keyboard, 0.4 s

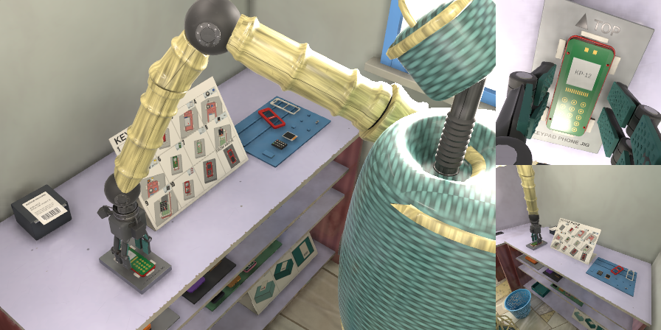R -294 1209 1046, 0 100 -1, 64 1 77, 57. Camera 1264, 1 65 76, 100 -1 0

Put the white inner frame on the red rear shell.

> d44 r15 w53
